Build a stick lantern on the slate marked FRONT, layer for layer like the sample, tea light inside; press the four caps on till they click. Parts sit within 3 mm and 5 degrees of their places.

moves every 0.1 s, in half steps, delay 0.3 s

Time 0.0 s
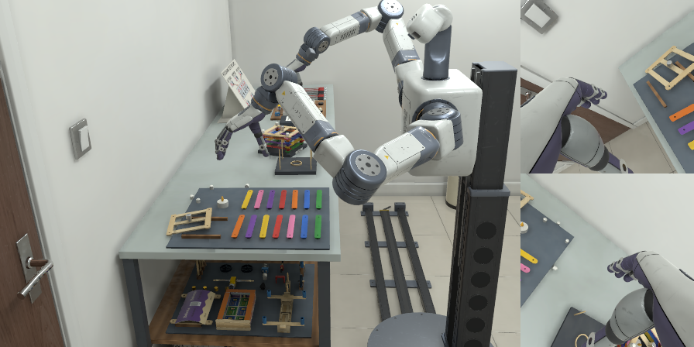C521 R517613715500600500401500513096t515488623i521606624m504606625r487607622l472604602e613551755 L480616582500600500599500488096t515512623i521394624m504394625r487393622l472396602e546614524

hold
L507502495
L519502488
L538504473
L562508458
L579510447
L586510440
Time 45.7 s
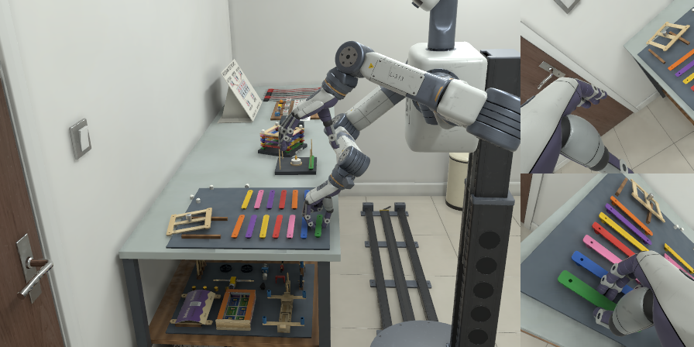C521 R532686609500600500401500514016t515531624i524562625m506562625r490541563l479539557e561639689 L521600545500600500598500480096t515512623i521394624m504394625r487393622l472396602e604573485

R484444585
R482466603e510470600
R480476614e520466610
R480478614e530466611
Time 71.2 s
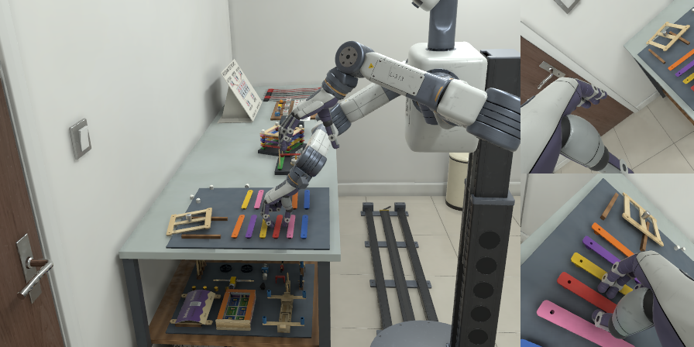C521 R501685613500600500401500514023t515528625i524566625m506566626r490540566l479539560e554628688 L521600545500600500598500480096t515512623i521394624m504394625r487393622l472396602e604573485

Rt500506500i500496500m500494500
hold
Ri500496500m500494500
Rt500501499i500496500m500499499
Rt500503499i500499500m500498499
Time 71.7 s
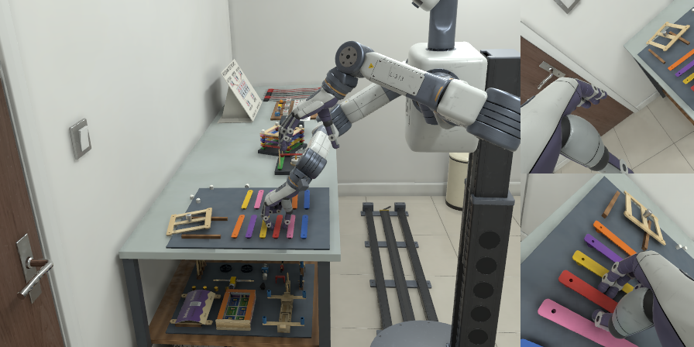C521 R501687613500600500401500514022t515528625i524565625m506565626r490540566l479539560e554629688 L521600545500600500598500480096t515512623i521394624m504394625r487393622l472396602e604573485

Rt500505499m500498499r500500499l500500498
Rr500500498
R500498500t500504499r500500497l500500498
R500496500m500497499l500501498
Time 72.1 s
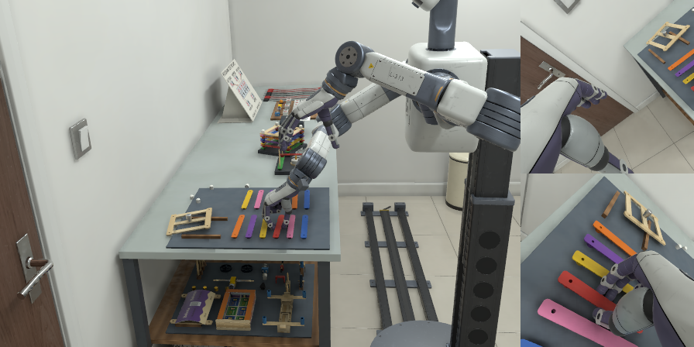C521 R501687613500600500401500514016t515531625i524562626m506561626r490540566l479539560e554629688 L521600545500600500598500480096t515512623i521394624m504394625r487393622l472396602e604573485

R498494500
R498494500
hold
hold
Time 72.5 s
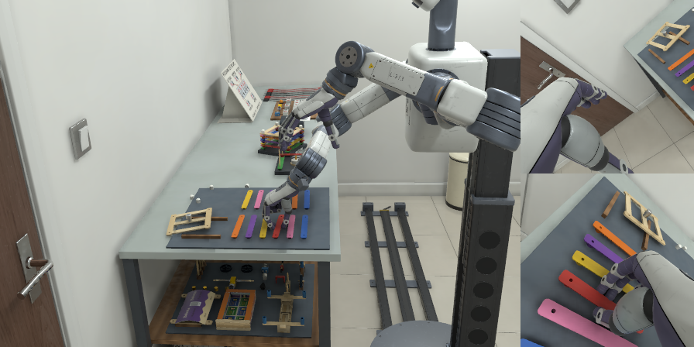C521 R501686613500600500401500514015t515532625i524563626m506561626r490540563l478539557e554629688 L521600545500600500598500480096t515512623i521394624m504394625r487393622l472396602e604573485

hold
R500486500
R501468504500498500500
R504446519500494500500e489472532
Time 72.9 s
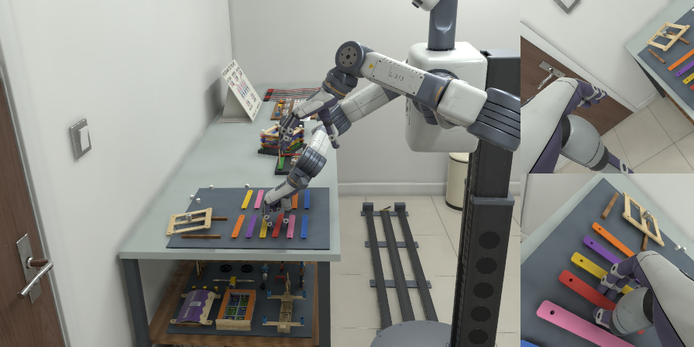C521 R501686613500600500401500514015t515532624i524563626m507561626r490540563l478540557e554629688 L521600545500600500598500480096t515512623i521394624m504394625r487393622l472396602e604573485

R508438539500486500500
R511446564500476500500
R515466583500466500500
R519476596500462500500e529470623
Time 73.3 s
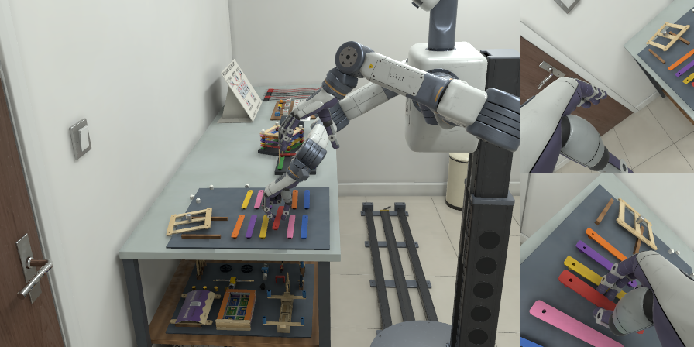C521 R501678615500600500401500511015t515532624i524563626m507561626r490540563l478540557e553626690 L521600545500600500598500480096t515512623i521394624m504394625r487393622l472396602e604573485

R518480598500460500500e538464620
R518480598500462498500e546462614
R518480598500462498500e555460610
R518480598500462500500e560456603
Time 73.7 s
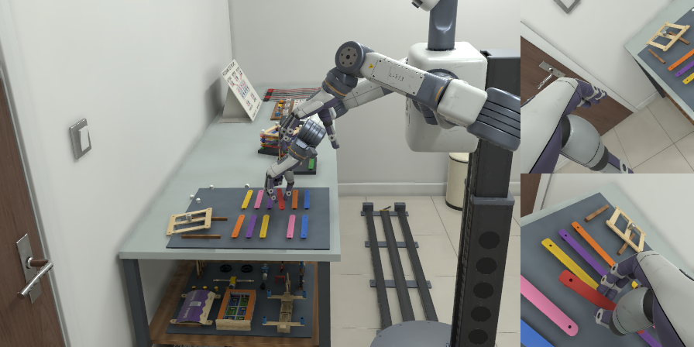C521 R505670632499600500401499488015t515532624i524563626m507561626r490540563l478540557e556620711 L521600545500600500598500480096t515512623i521394624m504394625r487393622l472396602e604573485

R518480600500460500500
R518482598500460500500
R518480600500462500500
R518482598500462498500
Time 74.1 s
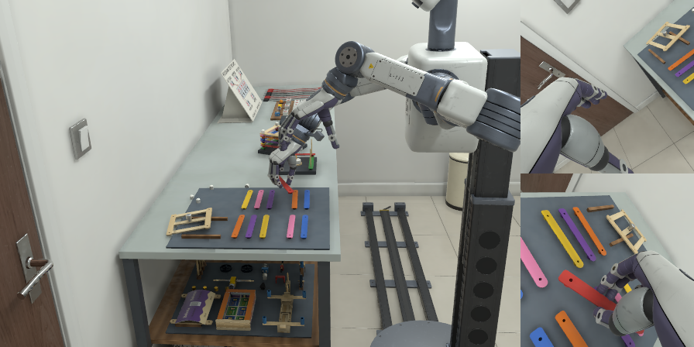C521 R509666652500600500408500462015t515532624i524563626m507561626r490540563l478540557e566612734 L521600545500600500598500480096t515512623i521394624m504394625r487393622l472396602e604573485

R518480600500460498500
R518480600500460500500
R520480600500460500500
R519482602500462500500
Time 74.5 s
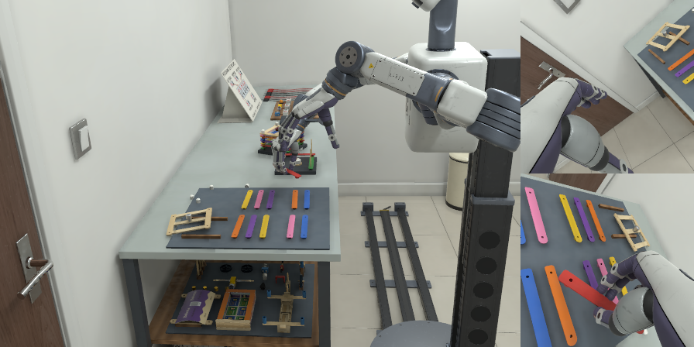C521 R512663672500600500421500438015t515532624i524563626m507561626r490540563l478540557e581603749 L521600545500600500598500480096t515512623i521394624m504394625r487393622l472396602e604573485

R519482602500460498500
R520486598500460498500e539490516
R519488594500460500500e532488513
R517490595500460500500
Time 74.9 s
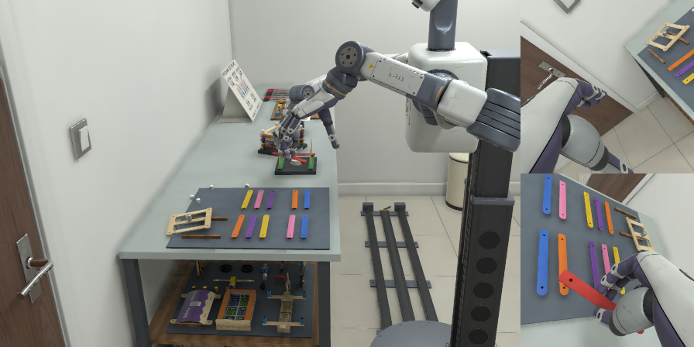C521 R516658693500600500441500419015t515532624i524563626m507561626r490540563l478540557e594597758 L521600545500600500598500480096t515512623i521394624m504394625r487393622l472396602e604573485

R517490595500460500500
R518494592500462500500
R516498587500464500500
R512508560500474498500
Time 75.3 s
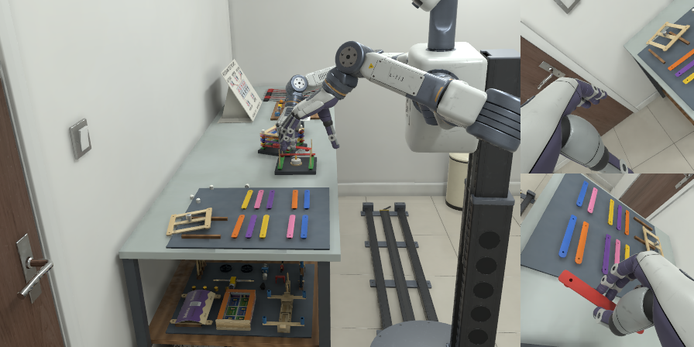C521 R520656713500600500465500406015t515532624i524563626m507561626r490540563l478540557e602595760 L521600545500600500598500480096t515512623i521394624m504394625r487393622l472396602e604574485

R506518532502486498500
R502516509
hold
R500500500
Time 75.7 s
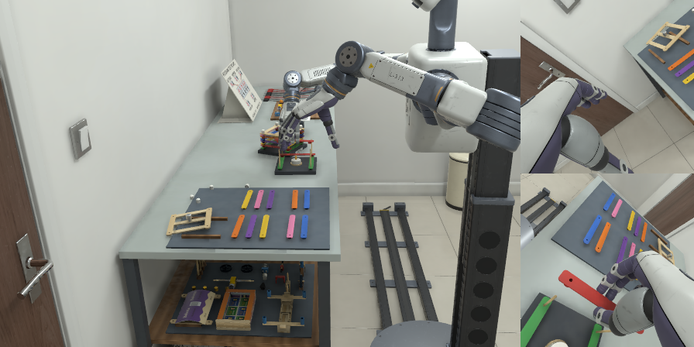C521 R523656728500600499486499401015t515532624i524563626m507561626r490540563l478540557e602596761 L521600545500600500598500480096t515512623i521394624m504394625r487393622l472396602e604574485

hold
hold
R499510504498494498500
R500518508495488495500
R501520506
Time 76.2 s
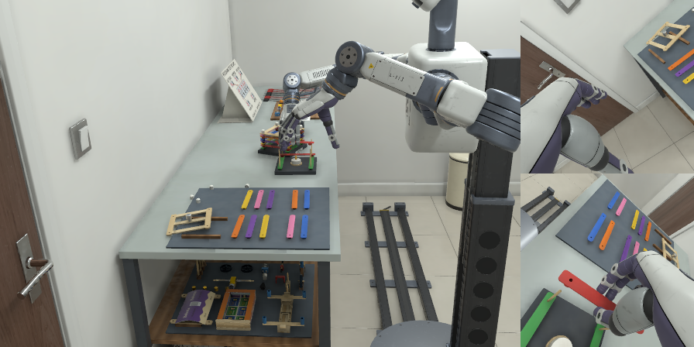C521 R524658729500600500487500401015t515532624i524563626m507561626r490540563l478540557e602596760 L521600545500600500598500480096t515512623i521394624m504394625r487393622l472396602e604574485

R499516504
R500512500
R502508500
hold
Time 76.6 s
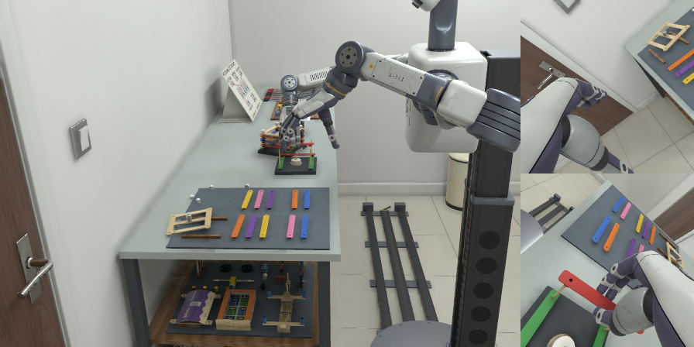C521 R524660730503600498492498400015t515532624i524563626m507561626r490540563l478540557e599598759 L521600545500600500598500480096t515512623i521394624m504394625r487393622l472396602e604574485

hold
hold
R500502500
R500504500500498500500
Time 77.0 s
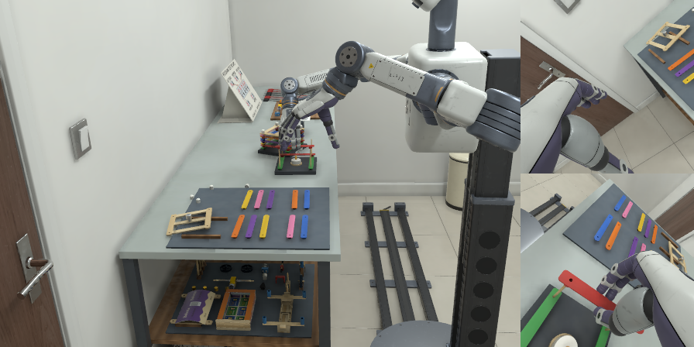C521 R524662730503600498492498400015t515532624i524563626m507561626r490540563l478540557e599599759 L521600545500600500598500480096t515512623i521394624m504394625r487393622l472396602e604574485

R500506500
R498506500
R498508500
R500510498
R502516498
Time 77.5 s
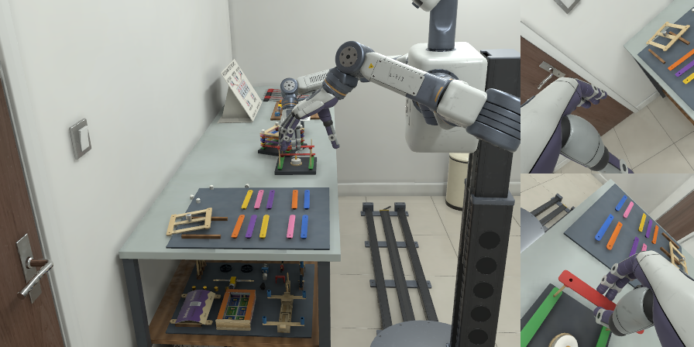C521 R524663730503600498493498400015t515532624i524563626m507561626r490540563l478540557e599599759 L521600545500600500598500480096t515512623i521394624m504394625r487393622l472396602e604574485

R500526500e496502497
R500544500e493510494
R498558500e489518492
R500560500
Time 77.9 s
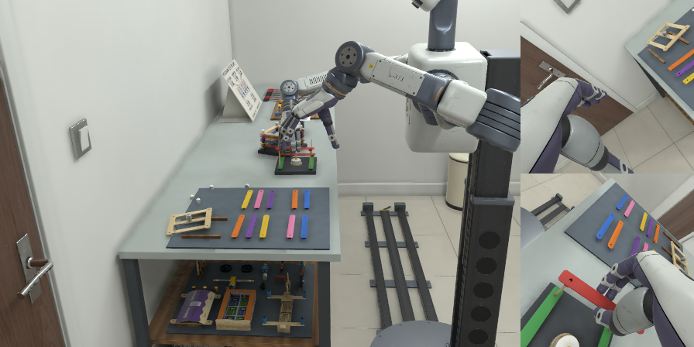C521 R524665730503600498493498400015t515532624i524563626m507561626r490540563l478540557e599600759 L521600545500600500598500480096t515512623i521394624m504394625r487393622l472396602e604574485

R500552500
R500538500
R500526500t501503500m500499500
Rt500501500
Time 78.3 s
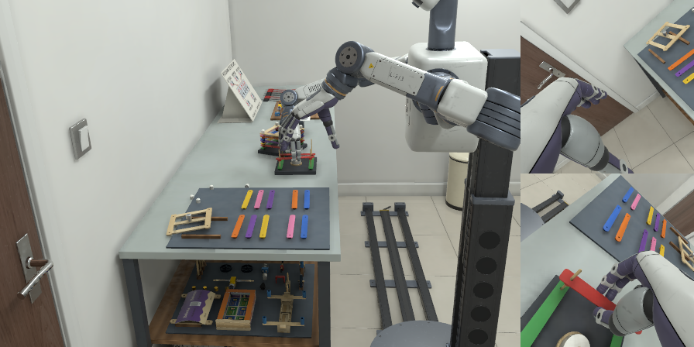C521 R524675730503600498493498400015t515531624i524563626m507561626r490540563l478540557e597603757 L521600545500600500598500480096t515512623i521394624m504394625r487393622l472396602e604573485

Rt500499500i500501500m500501500
Rt500497500i500504500m500503500
Rt500496500i500505500m500504500
Ri500503500
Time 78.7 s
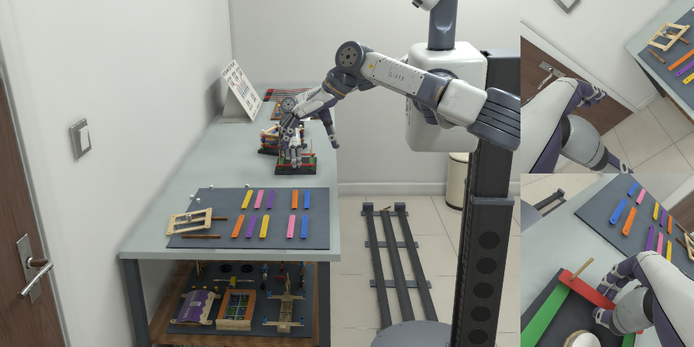C521 R524681730503600498493498400016t515531625i524563626m507561626r490540563l478540557e596606756 L521600545500600500598500480096t515512623i521394624m504394625r487393622l472396602e604573485

Rm500503500r500500501l500500501
Rr500500502l500500502
Rl501499502
Rr500500502l500500501
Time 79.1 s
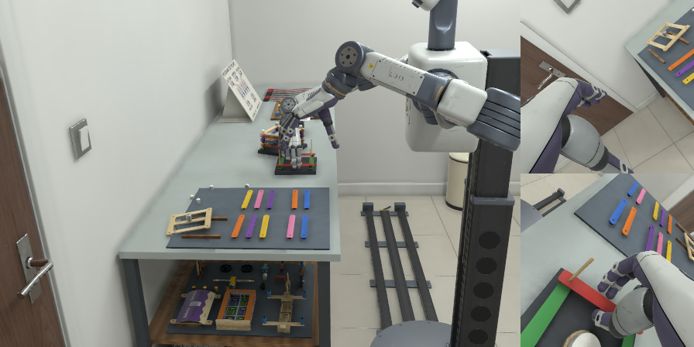C521 R524681730503600498493499400024t515527625i524567626m507565626r490540563l478540557e596606756 L521600545500600500598500480096t515512623i521394624m504394625r487393622l472396602e604573485

Rl500500501
Rl500500501
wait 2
R500484500
R500462500
R500428500
R498404500e513456515
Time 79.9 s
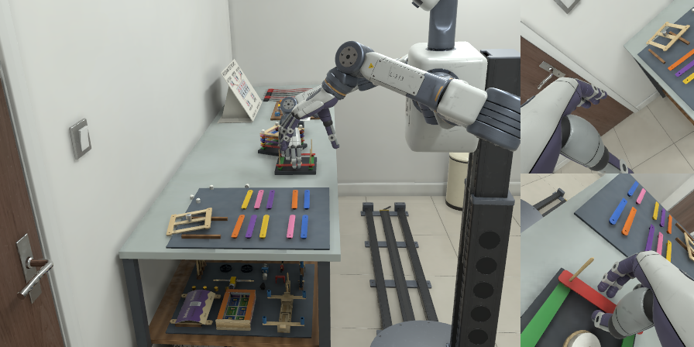C521 R524681730503600498493499400025t515527625i524567626m507567626r490540566l478539559e596606756 L521600545500600500598500480096t515512623i521394624m504394625r487393622l472396602e604573485

R493398492500506500500e514458513
R486410481500512500500e509470508
R476446466500522500500e504484503
R466478456500534500500e498494500
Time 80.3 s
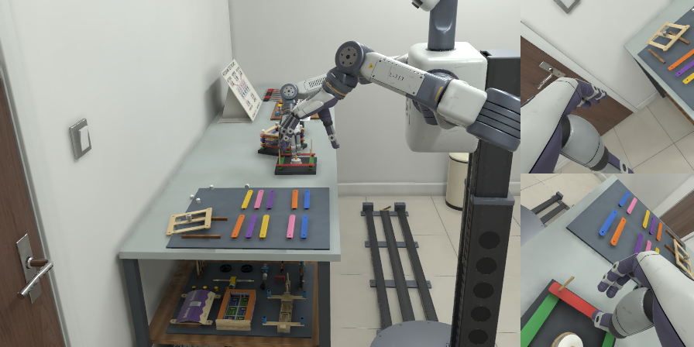C521 R523665730502600498493499400025t515527625i524567626m507567626r490540566l478539559e598600758 L521600545500600500598500480096t515512623i521394624m504394625r487393622l472396602e604573485

R462500449500540498500e490496498
R460504447500542500500
R462506447500542500500
R462508447500542502500
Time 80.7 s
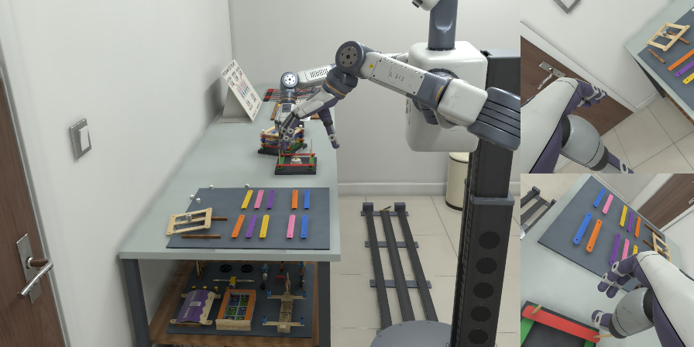C521 R518656723502600498474499403025t515527625i524567626m507567626r490540566l478539559e599596759 L521600545500600500598500480096t515512623i521394624m504394625r487393622l472396602e604573485

R462512447502540500500
R460514447502540500500
R457518442500542500500
R457522442500542502500
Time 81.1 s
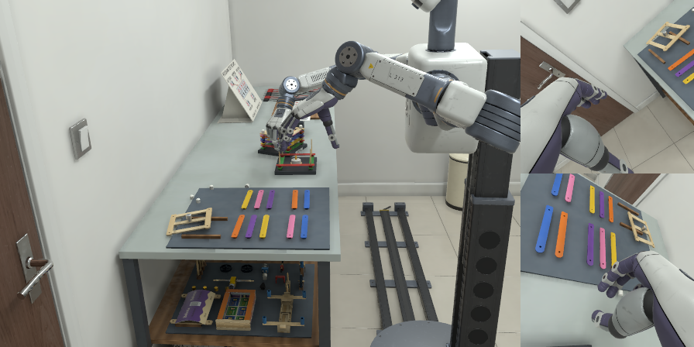C521 R510657712502600498447499415025t515527625i524567626m507567626r490540566l478539559e596596759 L521600545500600500598500480096t515512623i521394624m504394625r487393622l472396602e603574485

R457522442500542502500
R457522440502542500500
R459522442502542500500
R459524444500542500500
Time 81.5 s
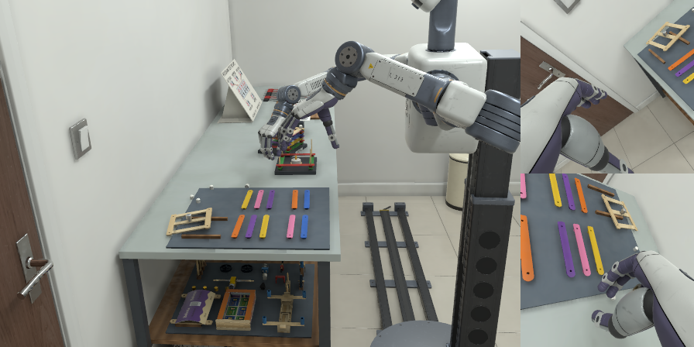C521 R501661700501600499425500433025t515527625i524567626m507567626r490540566l478539559e589596756 L521600545500600500598500480096t515512623i521394624m504394625r487393622l472396602e603574485

R460524447500542500500e449514461
R460524447500542500500e446520454
R460522447502542502500e447522450
R460522447502542502500
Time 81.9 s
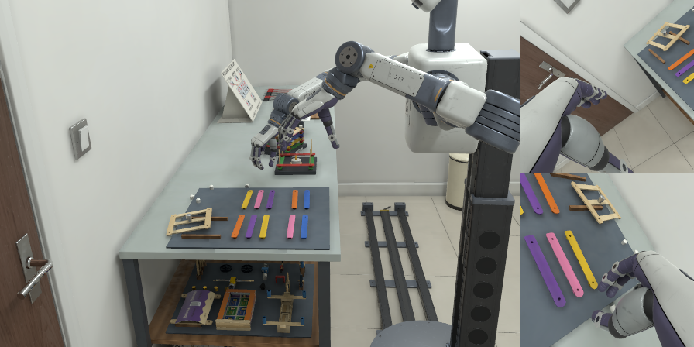C521 R493666689501600499409500458025t515527625i524567626m507567626r490540566l478539559e579598749 L521600545500600500598500480096t515512623i521394624m504394625r487393622l472396602e603574485

R458522446502542500500
R460522447500542500500
R464524449500542500500
R469524455502538500500
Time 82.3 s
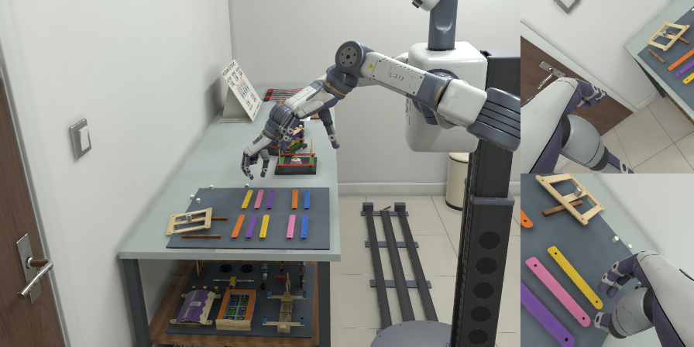C521 R485671678500600500401500486025t515527625i524567626m507567626r490540566l478539559e568602739 L521600545500600500598500480096t515512623i521394624m504394625r487393622l472396602e604573485

R478528469502524500500
R487528483
R497520495
R500510500
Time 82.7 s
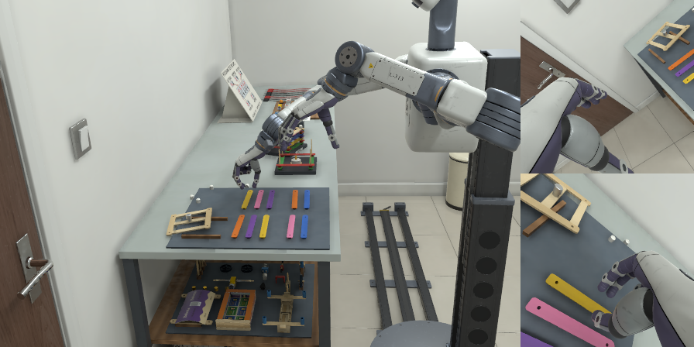C521 R477676668501600500401501513025t515527625i524567626m507567626r490540566l478539559e559608726 L521600545500600500598500480096t515512623i521394624m504394625r487393622l472396602e604573485

hold
R500500500500502500500
hold
R500498500500500500500
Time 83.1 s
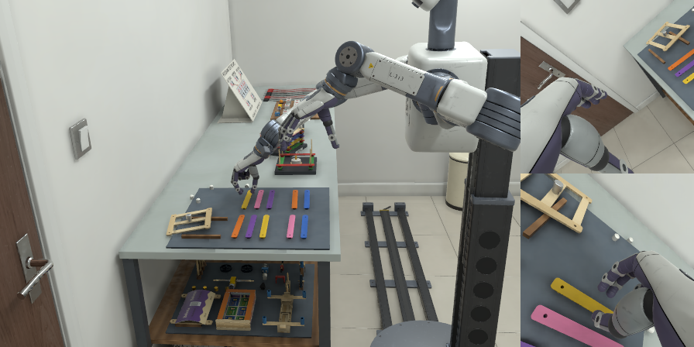C521 R476679667500600500401500515025t515527625i524567626m507567626r490540566l478539559e557611722 L521600545500600500598500480096t515512623i521394624m504394625r487393622l472396602e604573485

R500500500
R500502500
R500514500e498500498
R500526500
R500530500
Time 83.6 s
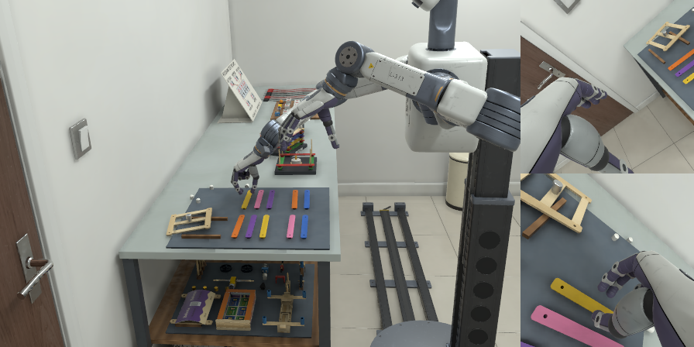C521 R476679667500600500401500515025t515527625i524567626m507567626r490540566l478539559e557611722 L521600545500600500598500480096t515512623i521394624m504394625r487393622l472396602e604573485

R500528498
R500522500
R500516500
R500508500
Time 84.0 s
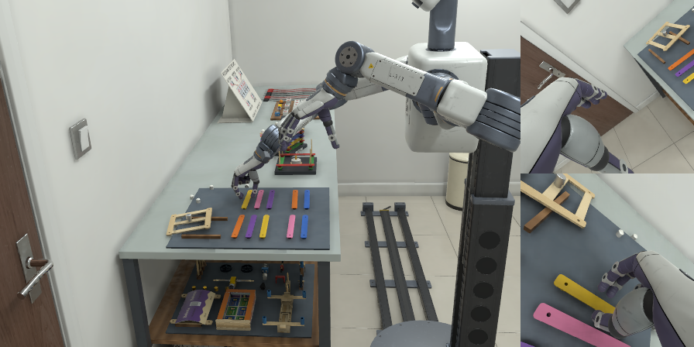C521 R476684667500600500401500515025t515527625i524567626m507567626r490540566l478539559e557613721 L521600545500600500598500480096t515512623i521394624m504394625r487393622l472396602e604573485

hold
Rm500500499
Rt500506500i500494500m500494500
hold
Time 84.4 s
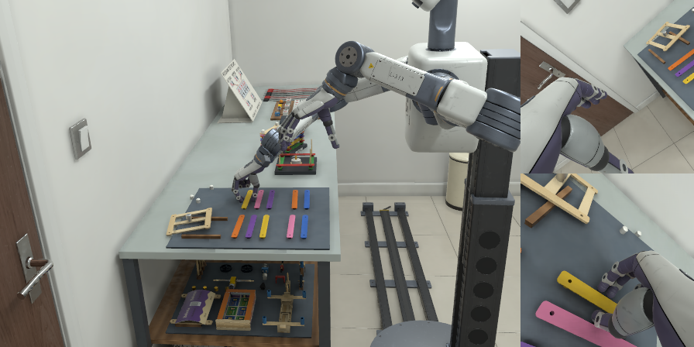C521 R476686667500600500401500515025t515527625i524567626m507567626r490540566l478539559e557614720 L521600545500600500598500480096t515512623i521394624m504394625r487393622l472396602e604573485

Rt500507500i500494500m500495500
Rt500507500i500494500m500494500
Rt500504499i500498500m500498499
Rt500505498i499498499m499498499r500500499l501500499
Rr500500498l501500498
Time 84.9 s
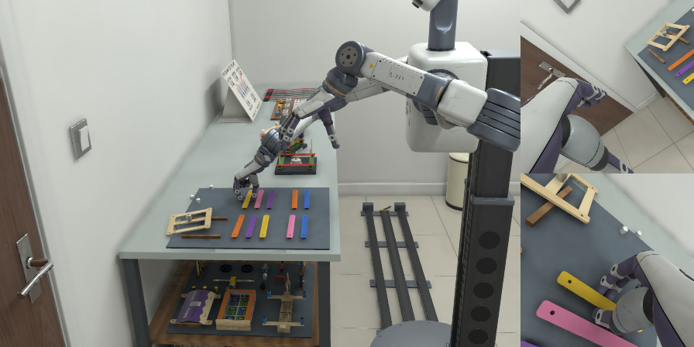C521 R477686667500600500401500515016t515531625i524561626m507562626r490540566l478539559e557614720 L521600545500600500598500480096t515512623i521394624m504394625r487393622l472396602e604573485

R498500500r500500497
R498498500m500498499l500500498
R500496500
R500494500
